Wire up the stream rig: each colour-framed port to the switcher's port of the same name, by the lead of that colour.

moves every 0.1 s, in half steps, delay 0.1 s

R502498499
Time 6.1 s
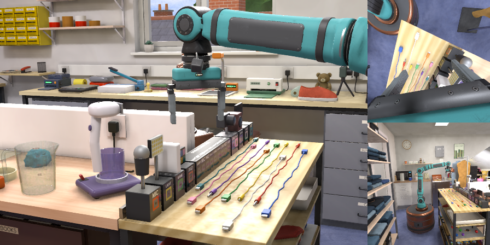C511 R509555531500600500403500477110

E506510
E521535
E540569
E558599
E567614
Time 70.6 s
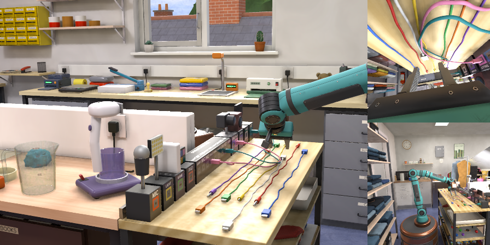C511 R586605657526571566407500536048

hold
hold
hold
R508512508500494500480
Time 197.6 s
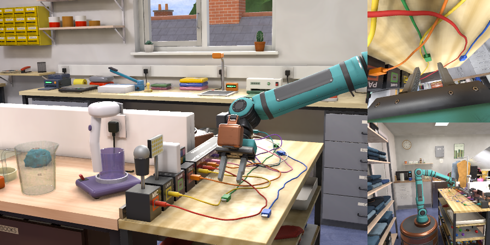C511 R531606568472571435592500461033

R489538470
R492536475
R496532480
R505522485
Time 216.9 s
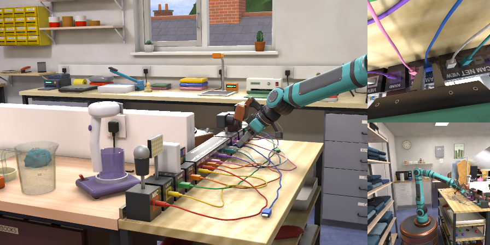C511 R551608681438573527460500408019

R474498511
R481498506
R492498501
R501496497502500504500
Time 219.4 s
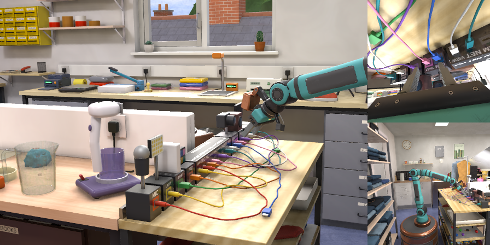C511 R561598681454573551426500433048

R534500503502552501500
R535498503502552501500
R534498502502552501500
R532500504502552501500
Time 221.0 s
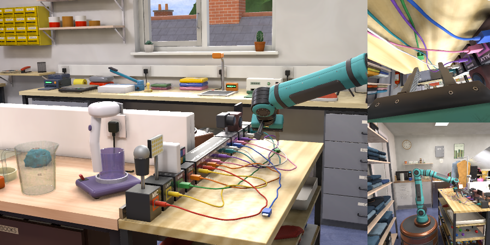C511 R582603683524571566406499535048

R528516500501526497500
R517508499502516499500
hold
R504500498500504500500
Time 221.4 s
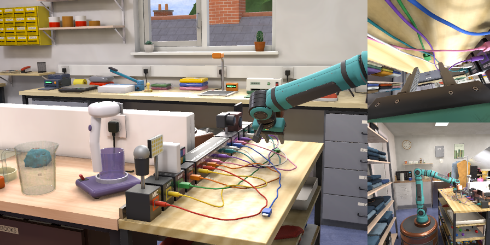C511 R587606683534570563412500547048

hold
hold
hold
R496508518500502500479
R493518536
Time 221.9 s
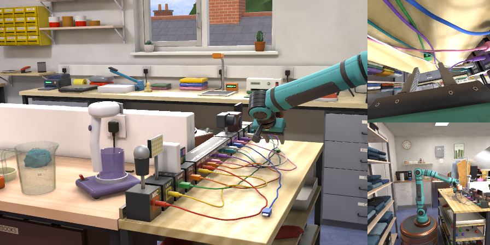C511 R587606683534571562412500548048

R491530550
R493536552
R501530538
R508522523
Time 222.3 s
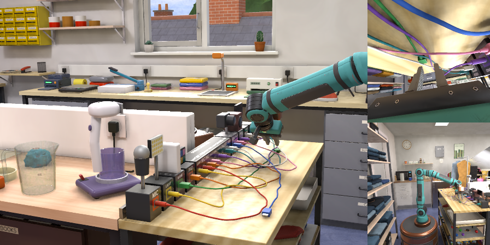C511 R585610689535571562413500549027

R520510503
R529504490
R532500484
R529498482
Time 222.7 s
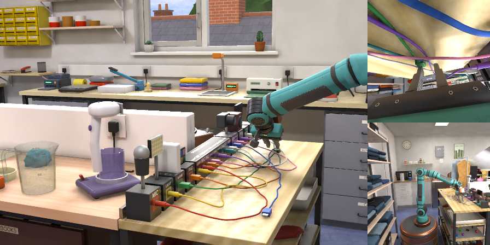C511 R587613691535571562413500549027

R518502483
R508506486
R500512488
R497514490
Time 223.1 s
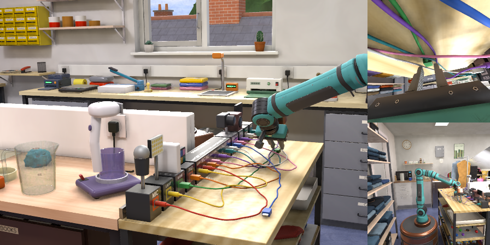C511 R591613689535570562413500549026

R498514492
R499512494
hold
hold
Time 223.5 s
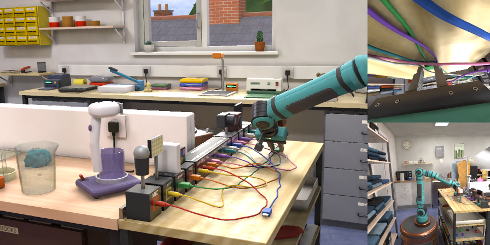C511 R590615688535570562413500549026

hold
R501504497498500501473
hold
hold
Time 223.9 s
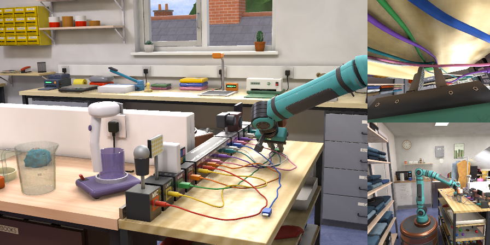C511 R590615688535570562413500549019

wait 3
R501496497497496499500
R501490497497488499500
R499484498497476499500
R496480497500464500500
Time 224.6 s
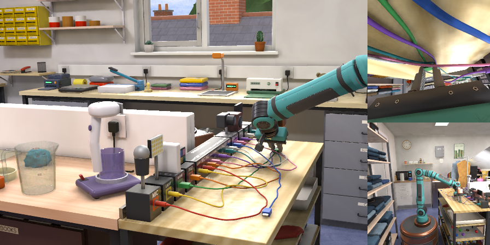C511 R590615688533571563411500546019

R495480498501454502500
R491482500501448502500
R489482500501444502500
R489480499500444500500
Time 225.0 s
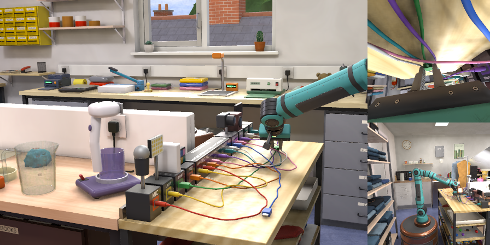C511 R589613688518571568403500525019

R487470497500444500500
R483458496500444502500
R472444494500444502500
R460434490502442502500
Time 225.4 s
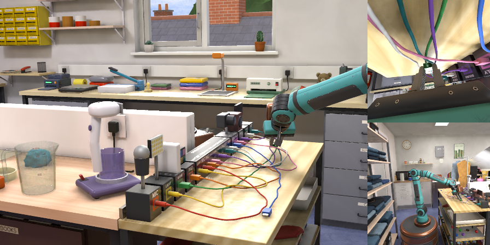C511 R586609688497571570400500496019

R442434477502442500500
R429442465502442500500
R417454443500444500500
R415468425499444502500
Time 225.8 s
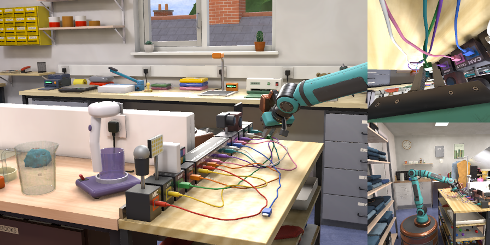C511 R578599684477571567406501466019

R417480406499444502500
R426490397499446502500
R438494404499452502500
R453498420499462502500
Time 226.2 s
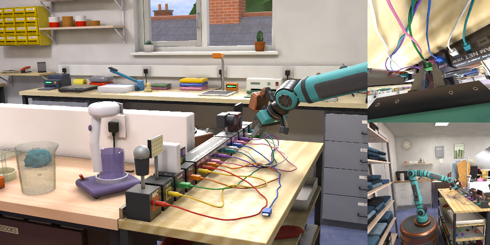C511 R565596671459571557419501441019

R471500447499474502500
hold
hold
R500498494
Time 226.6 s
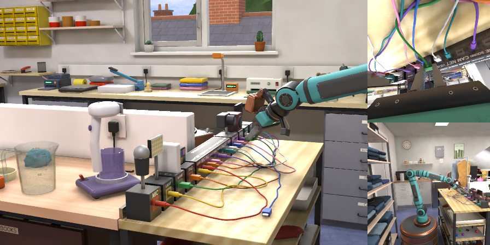C511 R560596663451570551428500430019

hold
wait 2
R493500482500494500500
R483500461500488500500
R467502431500480500500
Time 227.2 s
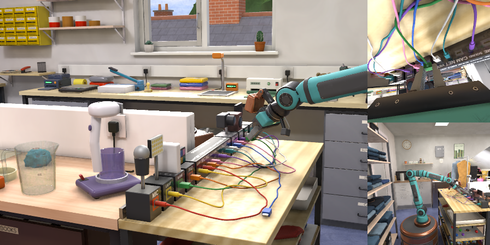C511 R560597663450571550429500430019

R456504409500474500500
R446506392500468500500
R440508385500464500500
R435512383498462501500
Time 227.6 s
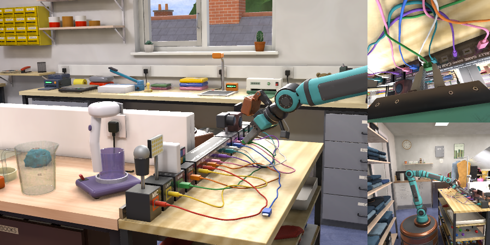C511 R554597651445571545437500422019

R429520389498464501500
R428532416498468501500
R429542447498476501500
R440544477498484501500
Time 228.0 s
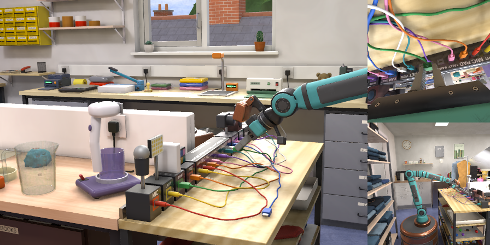C511 R544600635438570534453500412019

R455538495498490501500
R470528503
R484516503
R492508501
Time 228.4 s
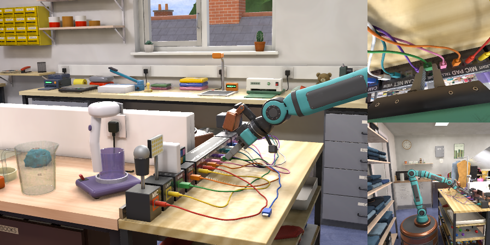C511 R536606632435571528459500409019

hold
hold
hold
R493496503
R486494504501500502500
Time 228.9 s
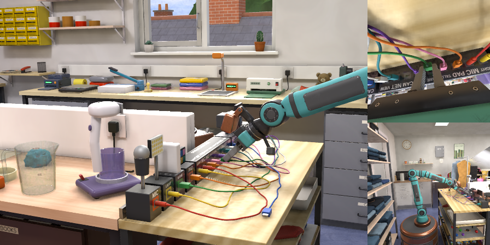C511 R535608632435571528460500408019

R483494505
R485496505
R489496505
R489498505
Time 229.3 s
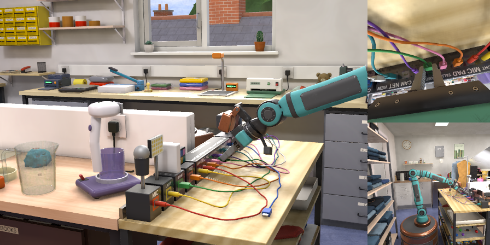C511 R532607633435570528460500408019

R487498506501500502500
R482500508
R478500510502500504500
R474500511
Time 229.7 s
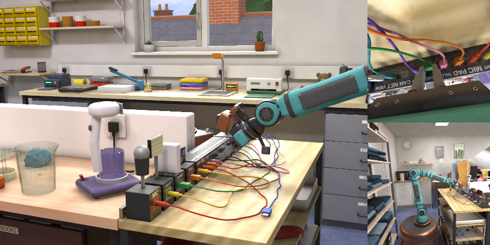C511 R530607634435570528460500408019

R476500510
hold
R491500504
R500498500503500501500
R504498498
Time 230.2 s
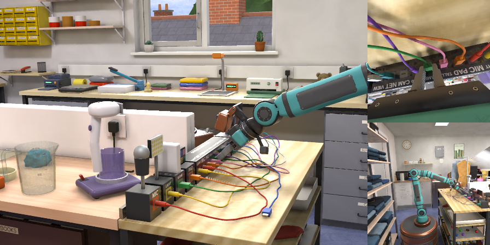C511 R529607635435570528460500408019

hold
R502498499500500500500
hold
hold
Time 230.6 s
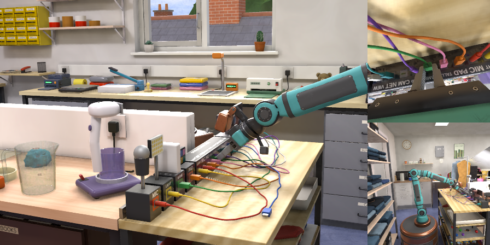C511 R529607635435570529460500408019

hold
R502498499500500500510
R502498499500500500508
hold
hold
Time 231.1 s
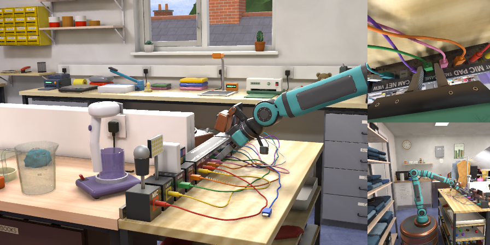C511 R529607635435570528460500408027

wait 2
R511476495
R519456488500496500500
R531440465501484502500
R535440441501472502521
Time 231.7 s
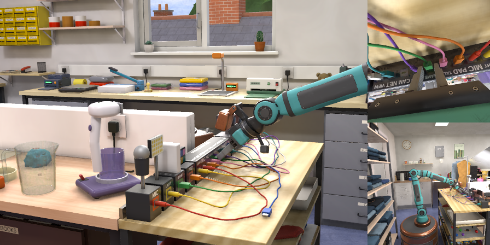C511 R530605634435570528460500408027

R535454418500458500500
R532470403500450500500
R530486396500446500500
R528496393500444500500
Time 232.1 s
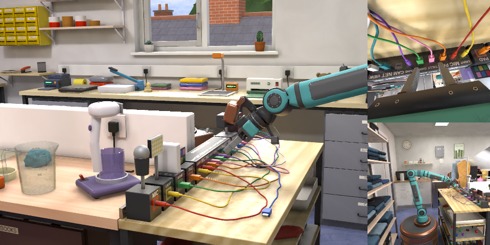C511 R535598624431570517477500403048

R529500392500444500500
R528502391498444500500
R526500389498444500500
R528500389498442500500
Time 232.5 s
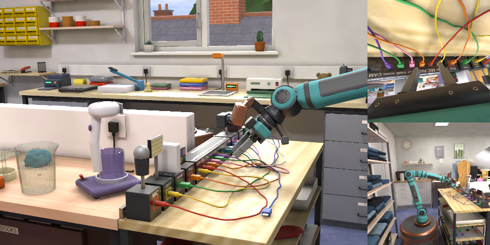C511 R540597608429570497505501400048

R528500391498442500500
R528502391498442500500
R528502392498444499500
R529502391500444500500
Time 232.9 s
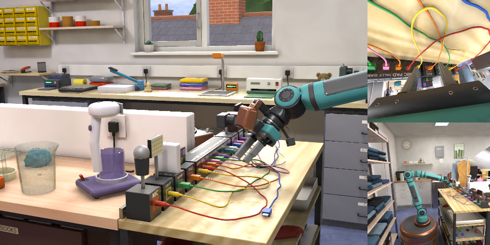C511 R543598592433570476534500406048

R528502392501444498500
R531502392501442498500
R531502392499442497500
R531504391498442499500
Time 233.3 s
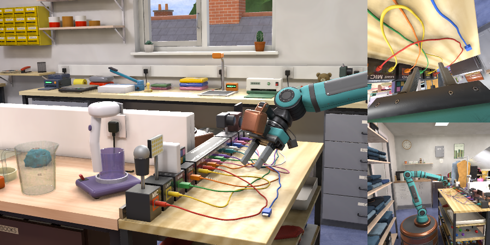C511 R547598576443571458559501420048

R532506390498444499500
R531512390499444499500
R531522392499448498500
R528534397499454498500
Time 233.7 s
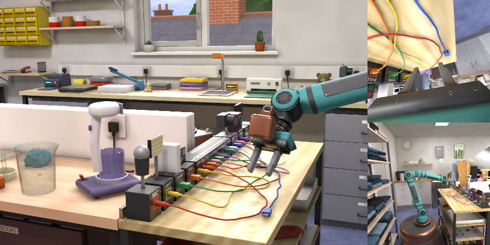C511 R552599559457571444580501440048

R523538414499464498500
R519536432499474498500
R513526458
R509516476500492500500
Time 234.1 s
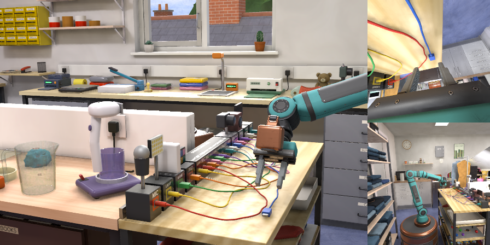C511 R556604545471571436591500459048

R505506491
hold
hold
hold
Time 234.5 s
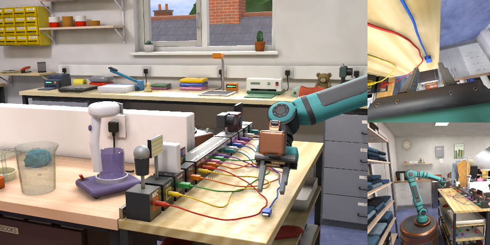C511 R556606543473571435592500462048

R495512483500500500480
R489524468
R484536455500498500500
R481538454
R486538460
